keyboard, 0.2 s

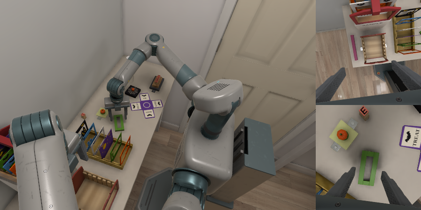R -128 930 662, 1 100 0, 98 -1 22, 71. L -187 585 189, 0 100 0, 29 0 96, 128. Base. Camera 989, 9 76 64, 99 -11 0

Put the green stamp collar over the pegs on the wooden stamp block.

R> f18
